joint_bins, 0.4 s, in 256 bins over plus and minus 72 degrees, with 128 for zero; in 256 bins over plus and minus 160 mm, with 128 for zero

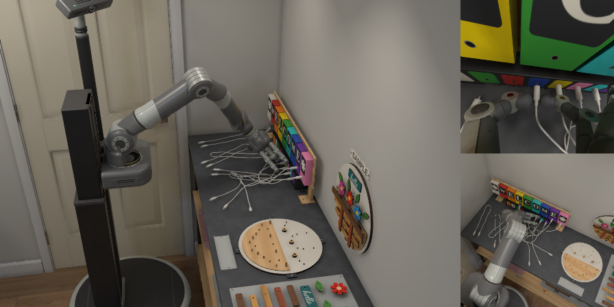R joints 7 50 34 102 83 -47 24, 761 146 891, 67 -14 -73, -1 -98 18, 14, tips 0 -21 159, 30 126 156, 0 16 161, -30 126 155. Torso joints 764. Base. Camera 215 -1890 2144, 13 85 -50, 99 -16 -1

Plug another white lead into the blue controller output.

121 132 122 134 105 108 159 36 128 129 128 128 128 128 128 128 128 128 128 128 128 128 128 128
